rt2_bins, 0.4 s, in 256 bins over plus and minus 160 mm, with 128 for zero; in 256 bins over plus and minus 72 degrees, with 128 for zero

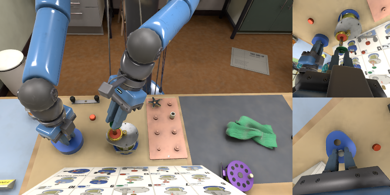R 559 -160 38, -1 0 -100, -96 29 1, 20. L 545 0 152, 36 -30 -88, 65 76 1, 17. Base. Camera 797 94 600, -61 -3 -79, -10 99 4

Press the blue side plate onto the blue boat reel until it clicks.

0 128 128 128 128 128 128 217 129 124 126 128 129 127 217 128 128 128
